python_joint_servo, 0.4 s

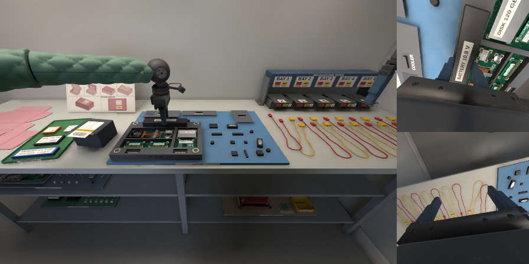R joints 6 110 16 119 -62 98 -147, 524 -511 1104, 0 0 -100, 0 100 0, 110. L joints 112 41 -107 106 -75 83 -29, 753 149 919, 0 0 -100, -100 0 0, 41. Torso joints 478. Head 0 33. Camera 148 -3 1256, 83 0 -56, 0 -100 0
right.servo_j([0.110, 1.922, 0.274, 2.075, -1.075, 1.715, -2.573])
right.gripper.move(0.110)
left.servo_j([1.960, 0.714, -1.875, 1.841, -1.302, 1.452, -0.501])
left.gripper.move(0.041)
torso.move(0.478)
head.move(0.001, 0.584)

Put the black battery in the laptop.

right.servo_j([0.107, 1.923, 0.274, 2.074, -1.075, 1.713, -2.573])
left.servo_j([1.943, 0.719, -1.880, 1.850, -1.322, 1.434, -0.495])
left.gripper.move(0.051)
